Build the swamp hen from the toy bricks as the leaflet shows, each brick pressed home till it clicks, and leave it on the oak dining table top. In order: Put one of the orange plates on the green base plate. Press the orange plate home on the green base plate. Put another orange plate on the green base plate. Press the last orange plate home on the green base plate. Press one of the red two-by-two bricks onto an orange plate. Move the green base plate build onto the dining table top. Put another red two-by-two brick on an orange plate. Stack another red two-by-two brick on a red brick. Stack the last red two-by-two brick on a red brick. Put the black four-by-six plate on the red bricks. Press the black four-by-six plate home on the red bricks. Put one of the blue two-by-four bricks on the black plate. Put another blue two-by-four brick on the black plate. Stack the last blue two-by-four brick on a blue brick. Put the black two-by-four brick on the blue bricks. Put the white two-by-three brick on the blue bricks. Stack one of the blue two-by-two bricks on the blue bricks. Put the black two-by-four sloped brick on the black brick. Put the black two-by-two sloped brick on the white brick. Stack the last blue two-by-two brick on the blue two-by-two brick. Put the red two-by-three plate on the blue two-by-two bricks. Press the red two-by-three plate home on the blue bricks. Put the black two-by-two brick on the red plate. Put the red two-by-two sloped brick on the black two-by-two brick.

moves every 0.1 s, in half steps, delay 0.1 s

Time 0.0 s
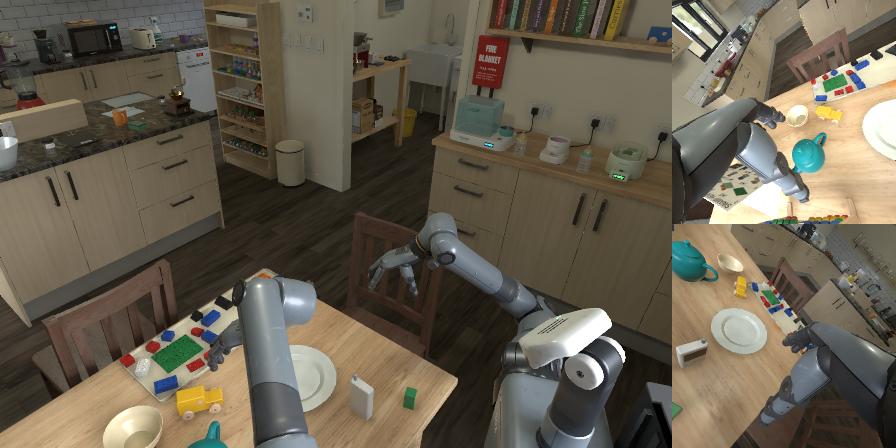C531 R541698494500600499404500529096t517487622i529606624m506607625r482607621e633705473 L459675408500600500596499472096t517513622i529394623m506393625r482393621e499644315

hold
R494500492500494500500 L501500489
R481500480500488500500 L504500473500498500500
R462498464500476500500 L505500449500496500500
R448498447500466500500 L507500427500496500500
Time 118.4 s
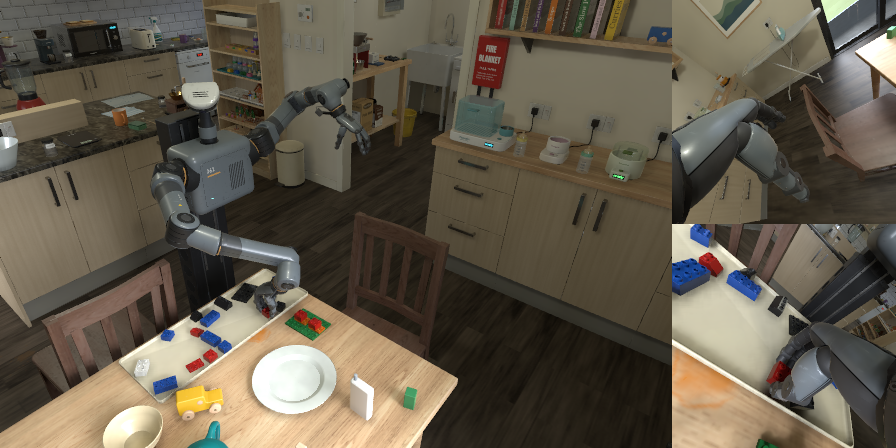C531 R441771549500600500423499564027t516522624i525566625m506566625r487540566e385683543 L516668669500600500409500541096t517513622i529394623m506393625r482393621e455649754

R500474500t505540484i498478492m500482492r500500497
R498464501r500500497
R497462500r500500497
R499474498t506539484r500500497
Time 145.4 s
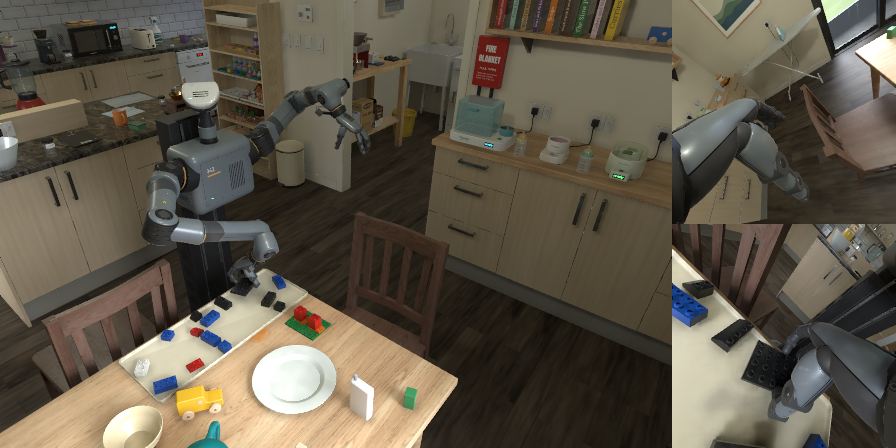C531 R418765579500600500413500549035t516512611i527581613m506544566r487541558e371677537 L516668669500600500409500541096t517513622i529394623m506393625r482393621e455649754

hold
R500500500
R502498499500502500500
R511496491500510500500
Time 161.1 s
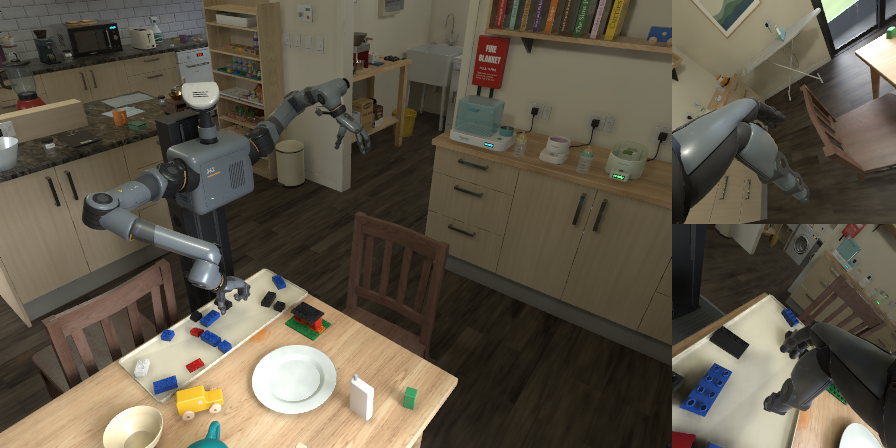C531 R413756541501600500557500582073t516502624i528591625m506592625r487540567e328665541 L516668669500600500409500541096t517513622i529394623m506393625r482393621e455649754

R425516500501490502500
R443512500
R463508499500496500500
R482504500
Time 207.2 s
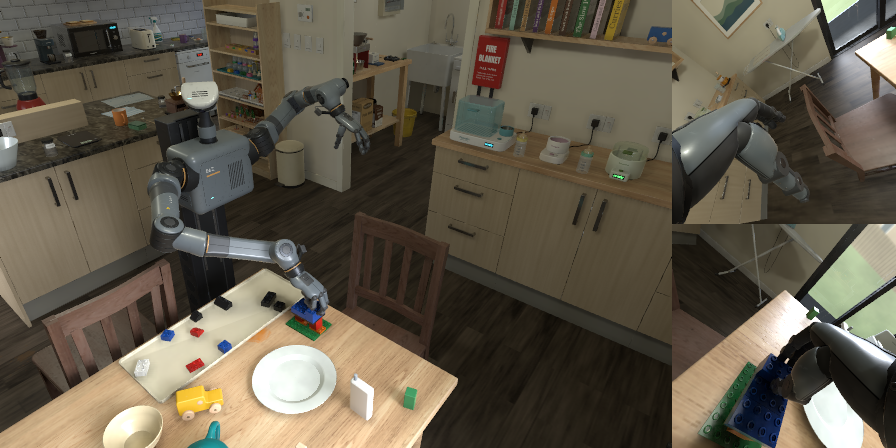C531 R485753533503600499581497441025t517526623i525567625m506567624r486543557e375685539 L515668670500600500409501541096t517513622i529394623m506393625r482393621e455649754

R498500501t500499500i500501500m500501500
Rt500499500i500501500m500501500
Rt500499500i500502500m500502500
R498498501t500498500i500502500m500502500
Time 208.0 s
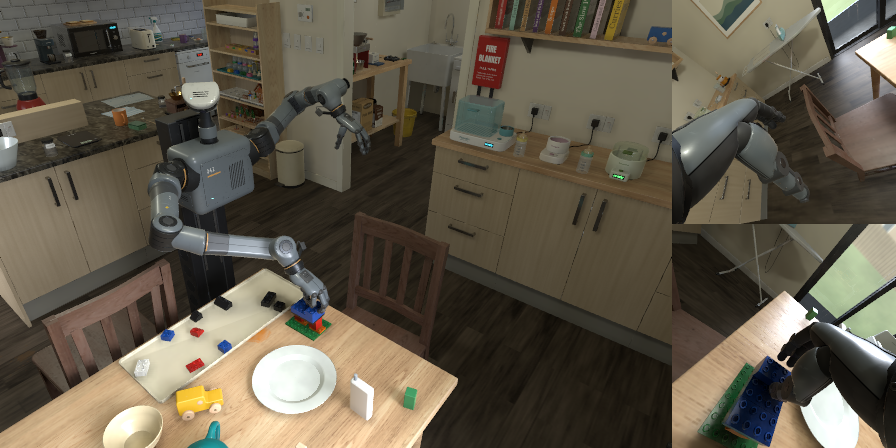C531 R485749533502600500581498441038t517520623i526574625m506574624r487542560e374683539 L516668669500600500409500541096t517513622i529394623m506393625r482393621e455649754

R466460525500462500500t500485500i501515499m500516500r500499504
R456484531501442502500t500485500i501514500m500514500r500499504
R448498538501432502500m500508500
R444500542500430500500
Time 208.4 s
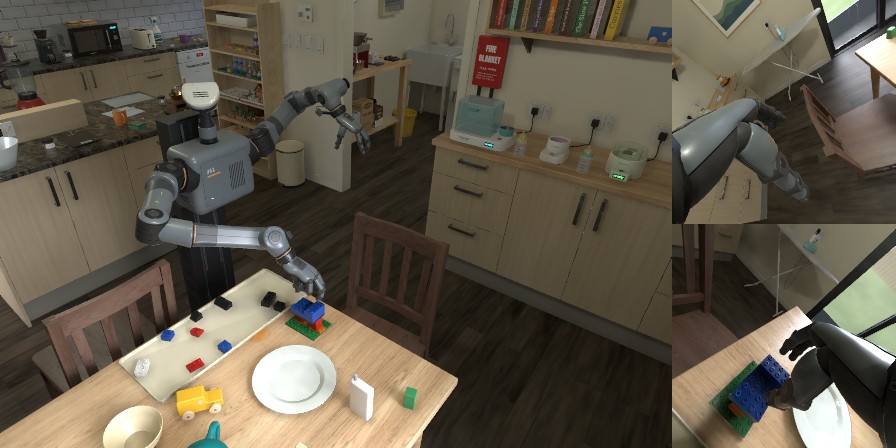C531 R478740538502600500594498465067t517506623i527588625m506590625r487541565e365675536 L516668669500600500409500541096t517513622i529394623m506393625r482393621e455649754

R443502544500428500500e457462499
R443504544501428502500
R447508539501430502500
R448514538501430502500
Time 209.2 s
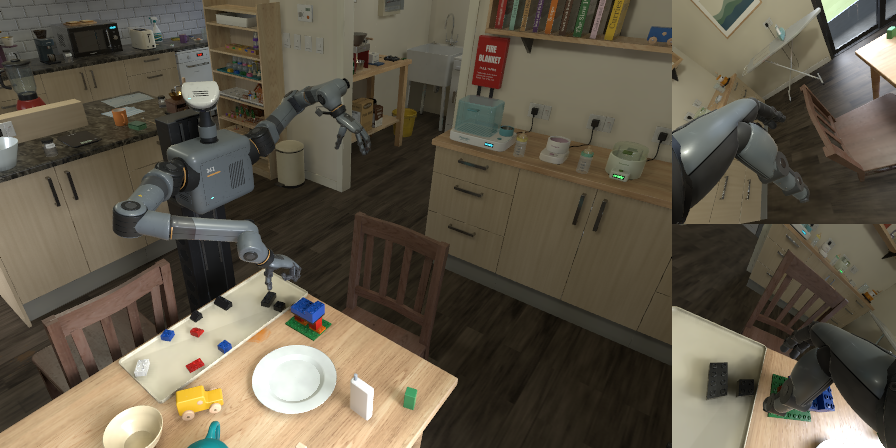C531 R454744556502600501577498563076t517501623i528592625m506592625r487540566e352670535 L516668669500600500409500541096t517513622i529394623m506393625r482393621e454648754

R446560542501440502500
R454558535500446500500e516526500
R466544525498460501500e516518500 Le502504499
R479528515498474501500
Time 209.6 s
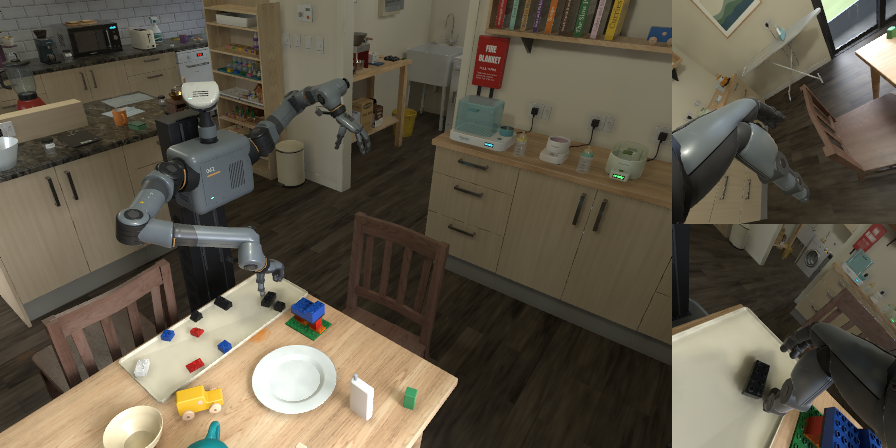C531 R443756565501600500542499591076t517501623i528592625m506592625r487540566e353676535 L516668669500600500409500541096t517513622i529394623m506393625r482393621e455649754

R491514508500486500500
hold
hold
hold
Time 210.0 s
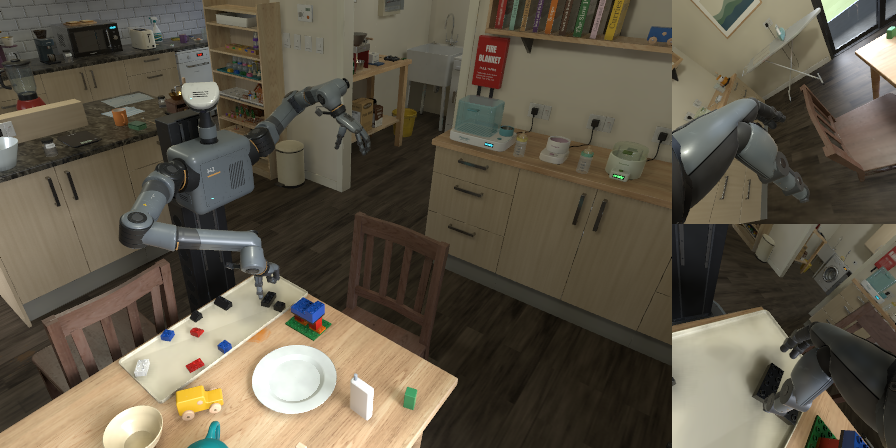C531 R440760567500600500530500595076t517501623i528592625m506592625r487540566e354678535 L516668669500600500409500541096t517513622i529394623m506393625r482393621e455649754

R505514496501502502500
R506530492
R505536493
R503532497
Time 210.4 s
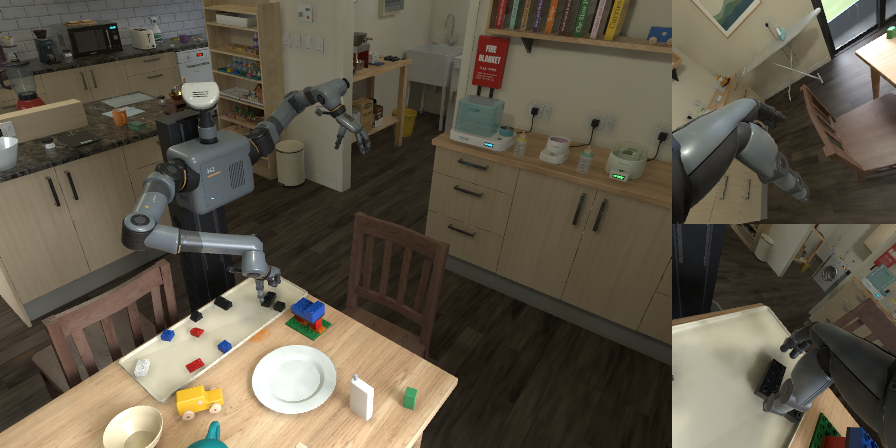C531 R441764566500600501531499595076t517501623i528592625m506592625r487540566e356681536 L516668669500600500409500541096t517513622i529394623m506393625r482393621e455649754

R501526502
R500520500t500504500i500498500m500497500
R500514500t500507500i500496500m500495500
R500512500m500495500
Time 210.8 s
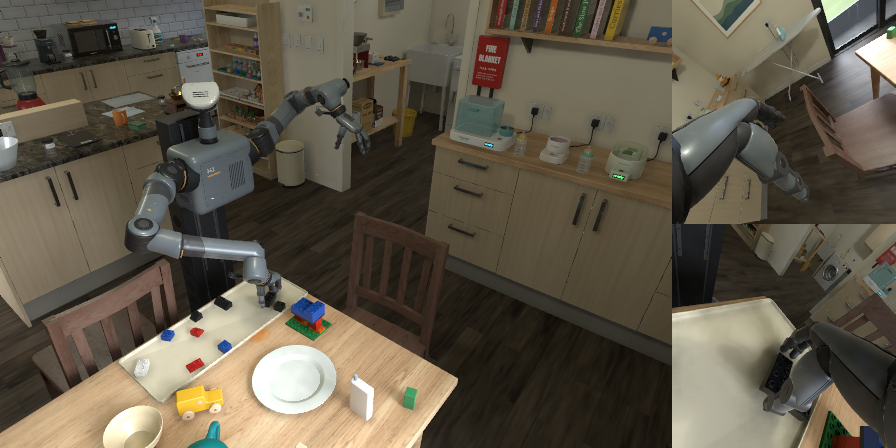C531 R441770566500600501531500595073t517502623i528591625m506591625r487540566e357684536 L516668669500600500409500541096t517513622i529394623m506393625r482393621e455649754

Rt500506500i500496500m500495500
Rt500505500i500496500m500495500
Rt500505500i500496500m500495500
Rt500500501i500496500m500500499
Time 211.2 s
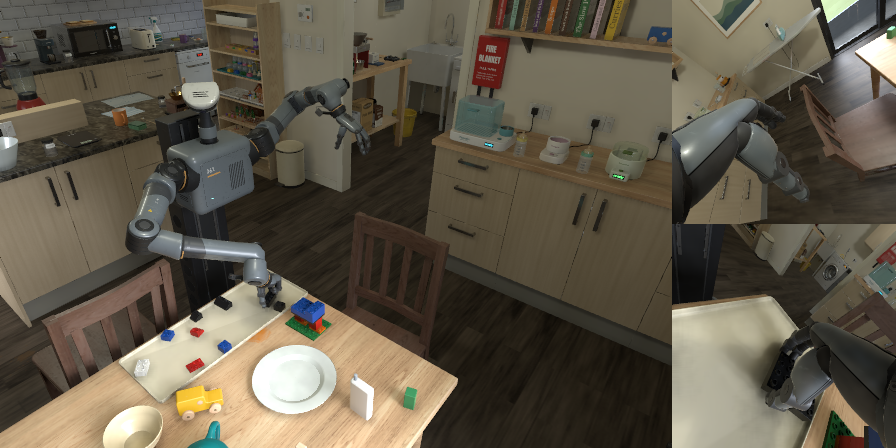C531 R441771566500600501531499595062t517508623i527587625m506586625r487540566e357685536 L516668669500600500409500541096t517513622i529394623m506393625r482393621e455649754

Rt500507500i500498500m500497500
Rt501523498i499491500m500490499r500500498
R500496500t503538492i499484499m500482497r500500497
R500490500t503542490i499480498m500479495
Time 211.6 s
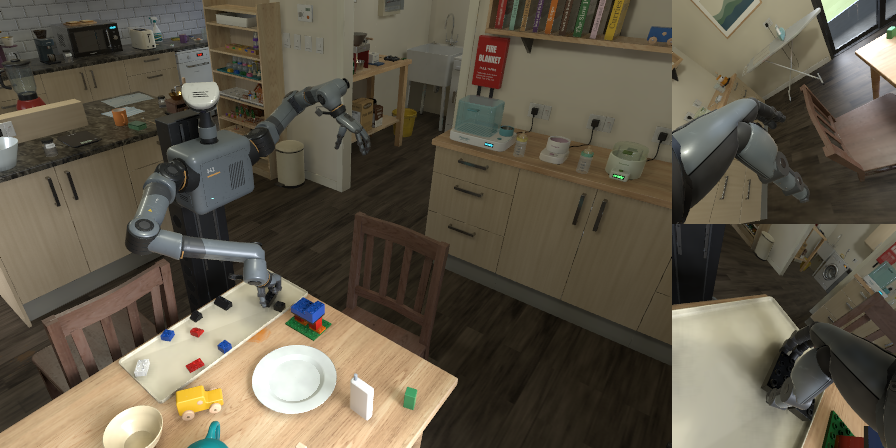C531 R441771566500600501531500595059t517510624i527585625m506585625r487541565e357685536 L516668669500600500409500541096t517513622i529394623m506393625r482393621e455649754

R500482500t504541489i498479497m500478494r500500497
R498474501i498478497r500500497
R498464501e495474497
R500460500498500501500m500478495r500500497
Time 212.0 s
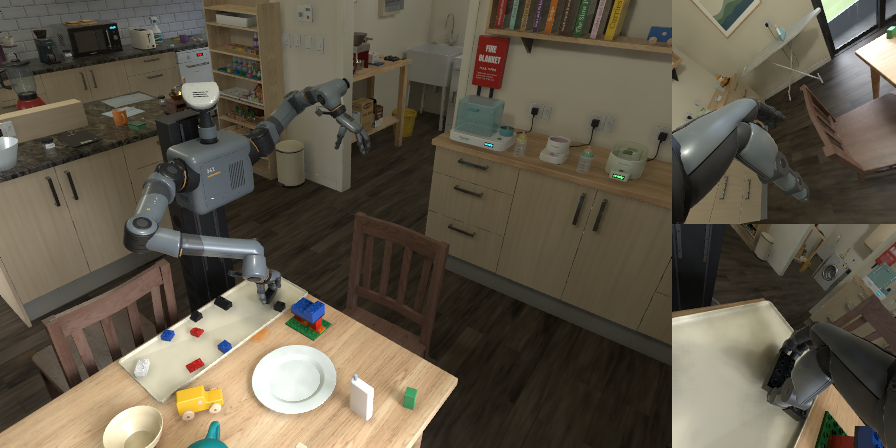C531 R441766567500600501531500595057t516511624i527585625m506585624r487541562e356683536 L516668669500600500409500541096t517513622i529394623m506393625r482393621e455649754

R502474499
R500492500
Rt505541489r500501498
hold
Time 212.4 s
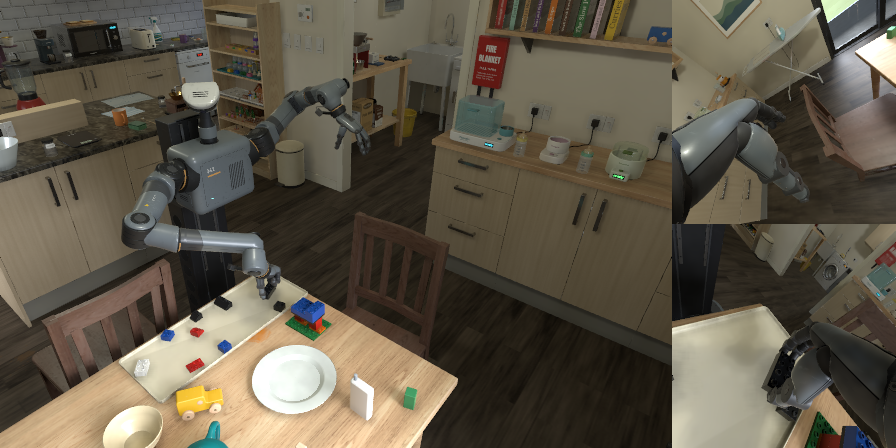C531 R441762566499600500531500595057t516511624i527585625m506585624r487541559e356679536 L516668669500600500409500541096t517513622i529394623m506393625r482393621e455649754

R500498500
R505484496500502500500r500501498
R511468491500504500500
R521450485500506500500
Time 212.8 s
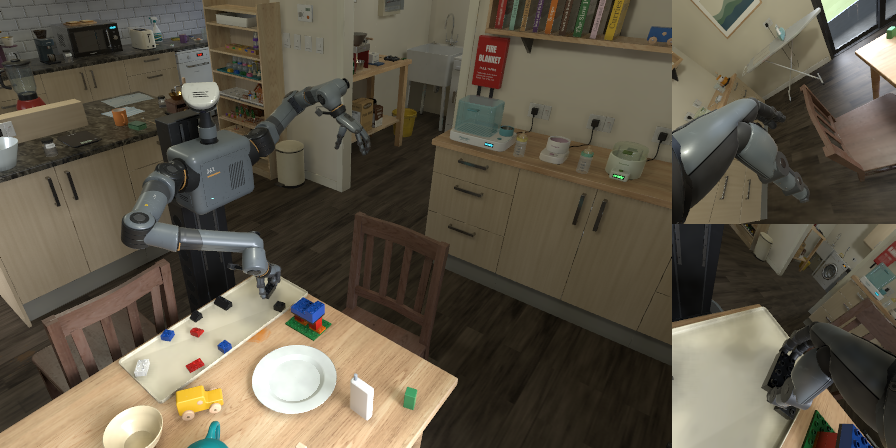C531 R442760566499600500532500595057t516511624i527585625m506585624r487542557e356679535 L516668669500600500409500541096t517513622i529394623m506393625r482393621e455649754

R532438476500506500500
R547434463500508500500
R561440455500514500500
R570458447500520500500e544490503
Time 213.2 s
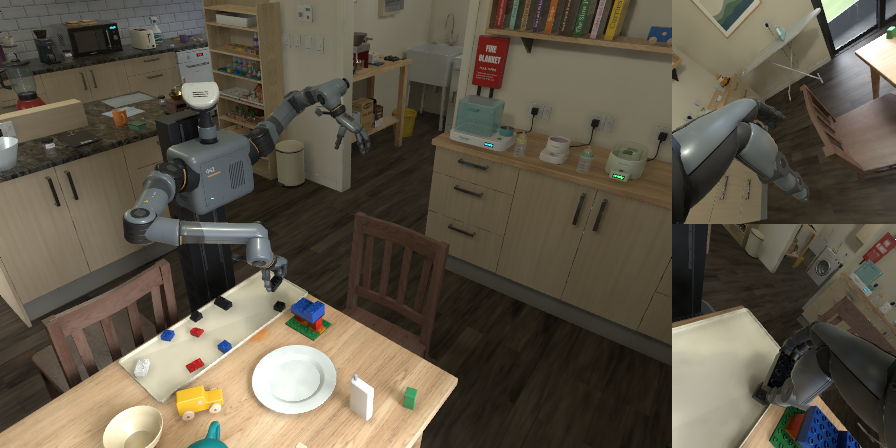C531 R450746559499600500538500593057t516511624i527585625m506585624r486542556e358675535 L516668669500600500409500541096t517513622i529394623m506393625r482393621e455649754

R576474442500524500500e552496506
R580488439500524500500e560504510
R581496441500522500500
R573502447500520500500
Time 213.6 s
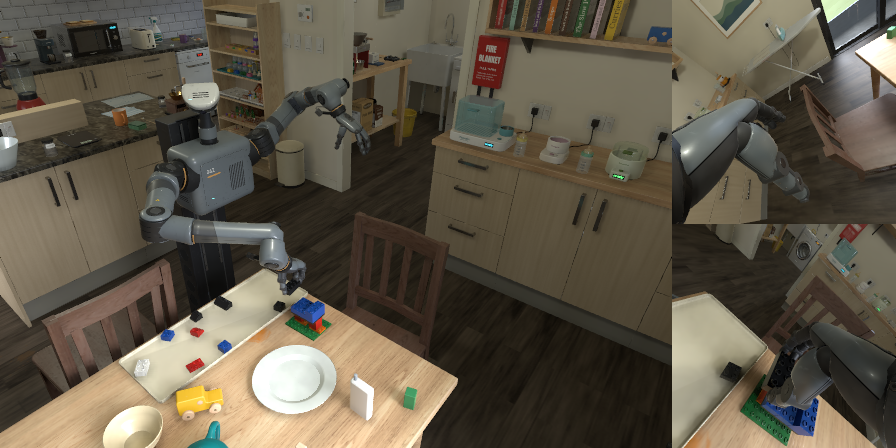C531 R466742546499600501553500585057t516511624i527585625m506585624r486542556e370675537 L516668669500600500409500541096t517513622i529394623m506393625r482393621e455649754

R563504453499518498500
R540516470
R518522485499504498500
R503518495
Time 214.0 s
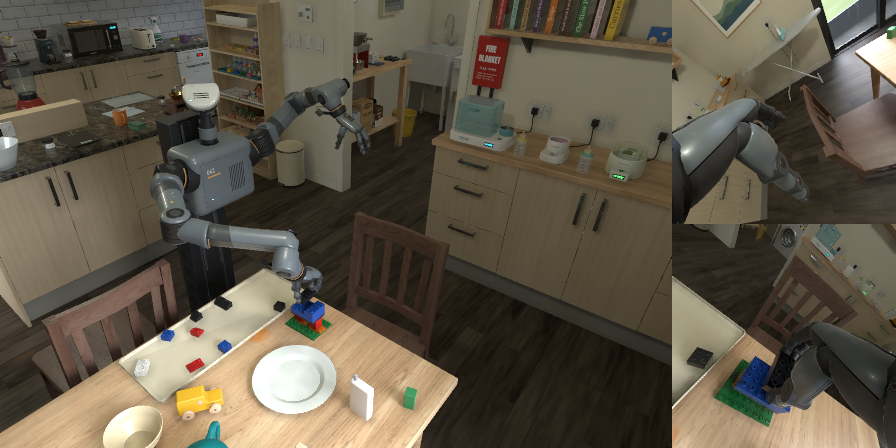C531 R478744538499600501561500579057t516511624i527585625m506585624r486542556e382678541 L516668669500600500409500541096t517513622i529394623m506393625r482393621e455650754

hold
R500500500499500498500
R500500500
hold
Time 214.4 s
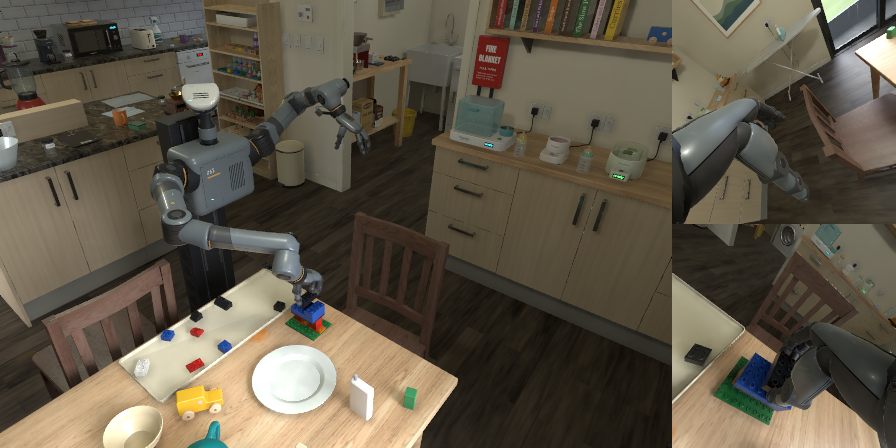C531 R478745538500600500562500579057t516511624i527585625m506585624r486542556e383680541 L516668669500600500409500541096t517513622i529394623m506393625r482393621e455650754

R498502501
R497506500
R497516500500498500500
R500524500
R502524499
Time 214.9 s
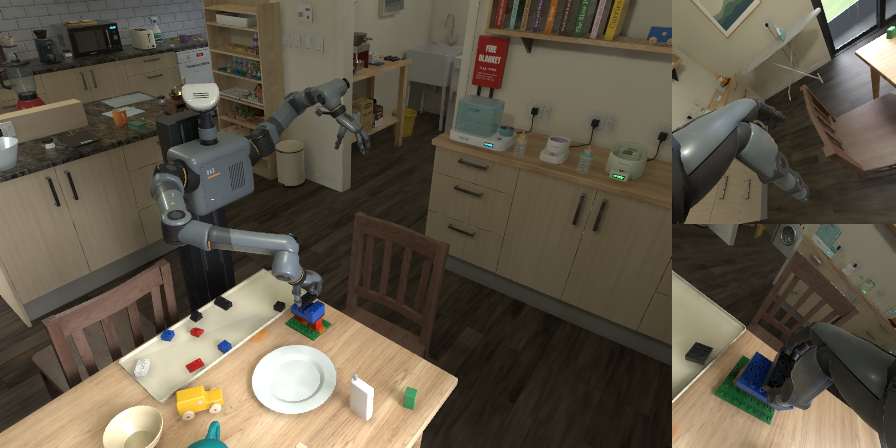C531 R477747538500600500561500579057t516511624i527585625m506585624r486542556e383680541 L516668669500600500409500541096t517513622i529394623m506393625r482393621e455650754

R502518499
R502510499t506541489r500501500
R502506499
R500506500
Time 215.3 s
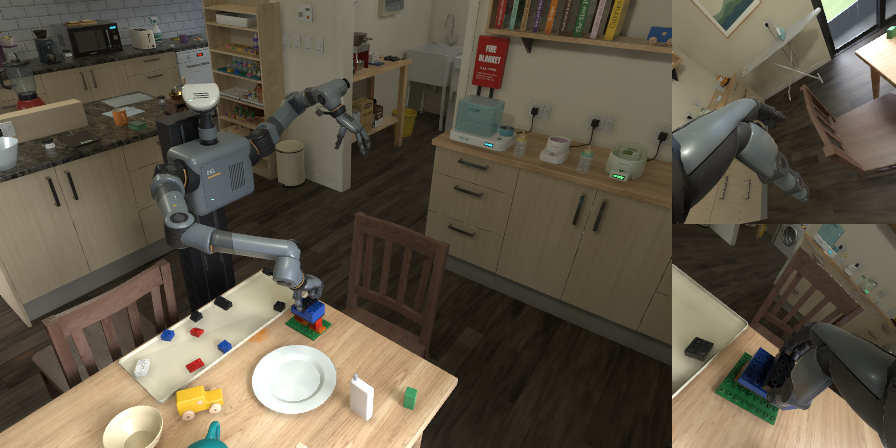C531 R478751538500600500561500579057t517511624i527585625m506585624r486542556e384683542 L516668669500600500409500541096t517513622i529394623m506393625r482393621e455650754

R500508500
hold
hold
hold
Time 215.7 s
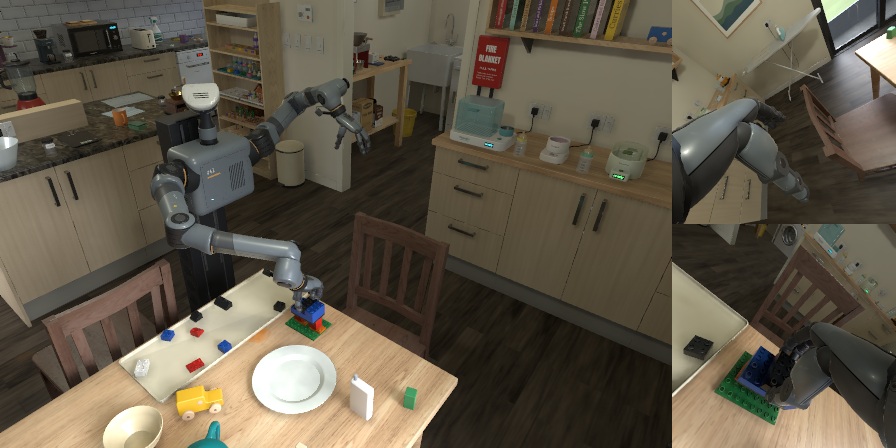C531 R478752537500600500561500579057t518511624i527585625m506584624r486543556e385683542 L516668669500600500409500541096t517513622i529394623m506393625r482393621e455650754

R500502500500498500500
R500502497500494500500
hold
Rt503540489i498479497m500479495
R502502499
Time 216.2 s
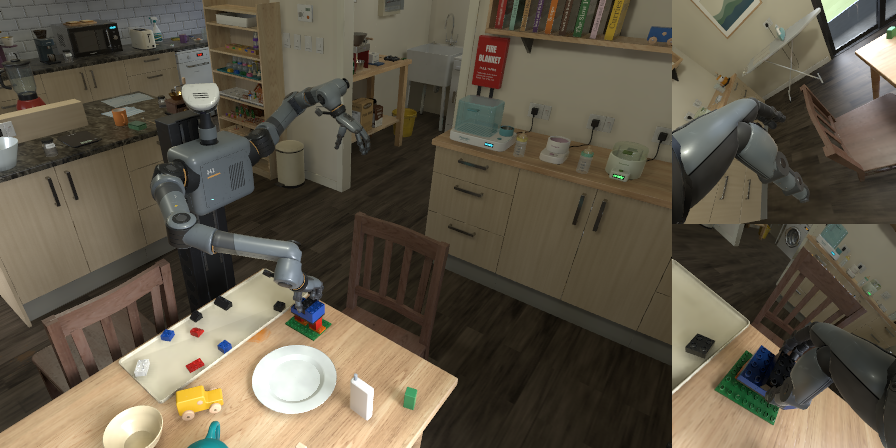C531 R478752537500600500559500581057t518511624i527585625m506584624r486543556e386683543 L516668669500600500409500541096t517513622i529394623m506393625r482393621e455650754

R502504499
R502510499
R500520500
R496528501
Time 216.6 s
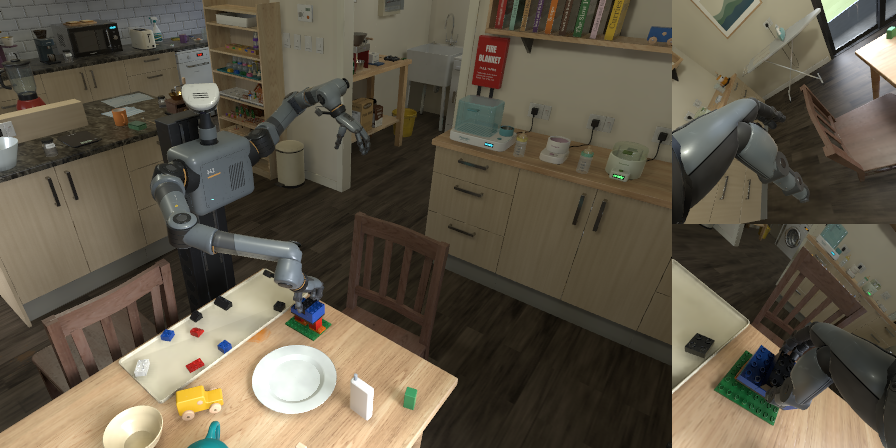C531 R478752537500600500559500581057t518511624i527585625m506584624r486543556e386684543 L516668669500600500409500541096t517513622i529394623m506393625r482393621e455650754

R494534502
R494538502
R496538501
hold
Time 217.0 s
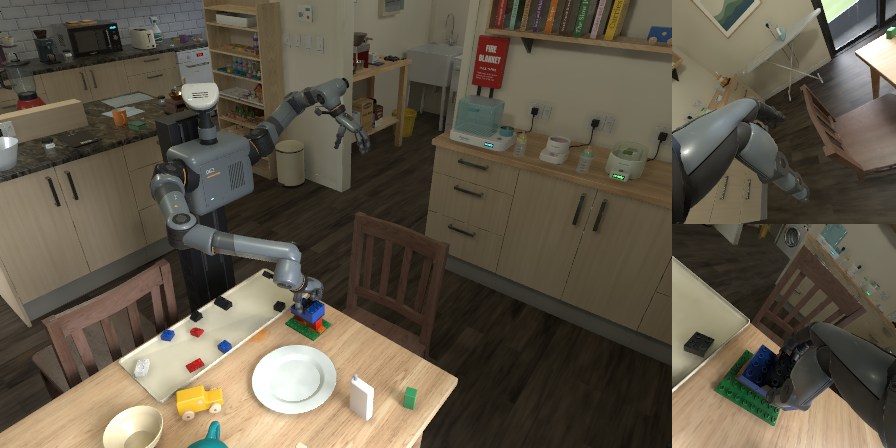C531 R478753538501600499559500581057t517510623i527584624m506583624r486543556e386685543 L515668670500600500409501541096t517513622i529394623m506393625r482393621e455650754

hold
R499536496t503541490i499481498m500481496
R503536495
hold
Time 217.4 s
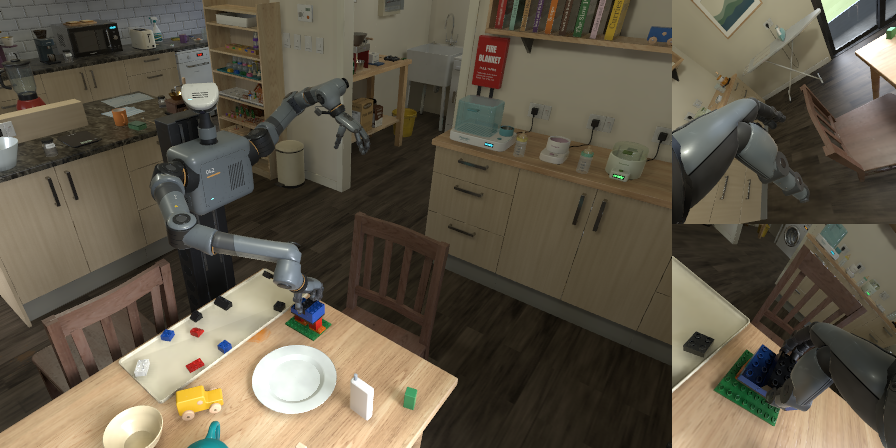C531 R478754538501600500559500581057t518510623i527584624m506583624r486543556e386685543 L515668670500600500409501541096t517513622i529394623m506393625r482393621e455650754

hold
R501532494
R499528496
hold
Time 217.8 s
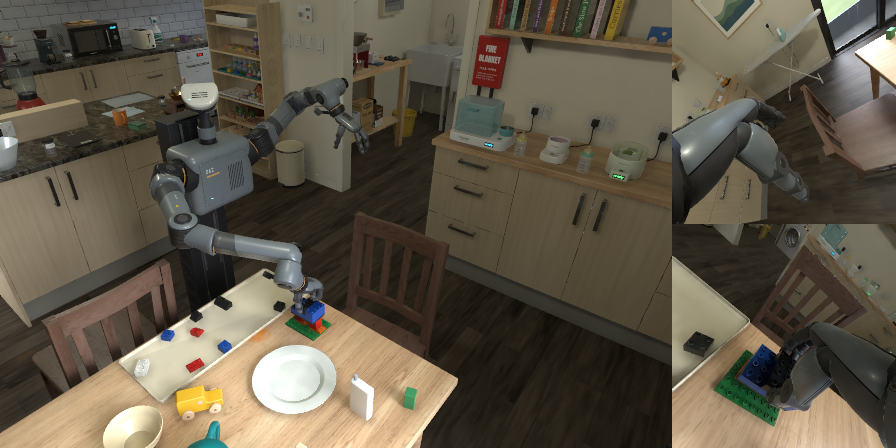C531 R478754538501600500559500581057t518510623i527584624m506583624r486543556e387685544 L515668670501600499409501541096t517513622i529394623m506393625r482393621e455650754

R499528496
hold
hold
R500512497t501522498i499490500m500490499
R500500497t500501500i500499500m500499500e496490498
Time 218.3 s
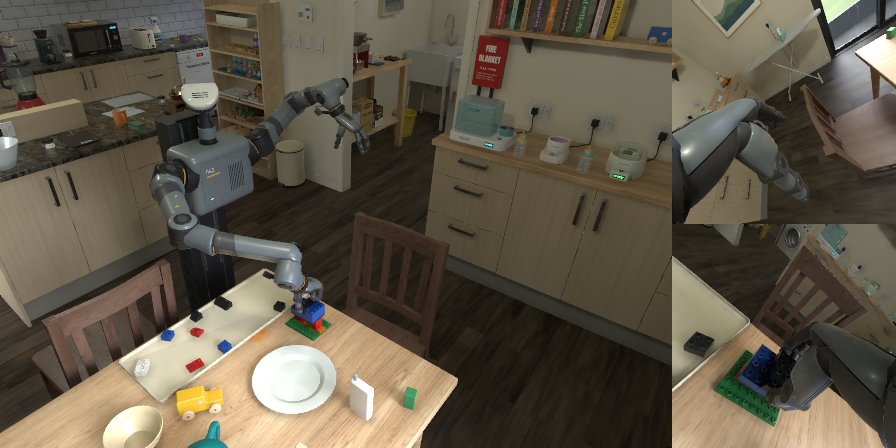C531 R478753538500600500559500581057t518510623i527584624m506583624r486543556e386685543 L515668670500600500409501541096t517513622i529394623m506393625r482393621e455650754

R500500497t500499500i500501500m500501500
Rt500499500i500501500m500501500
Rt500499500i500502500m500502500
Rt500498500i500502500m500502500
